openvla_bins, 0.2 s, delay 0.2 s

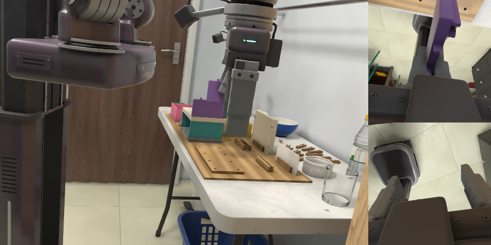R 71 -6 506, -12 97 23, -8 23 -97, 94. L 119 -103 1106, -41 90 15, 18 24 -95, 14. Base. Camera 1124, 11 -97 -23

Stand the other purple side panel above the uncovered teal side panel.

128 128 128 128 128 128 255 122 119 165 128 128 128 0 128 128 128
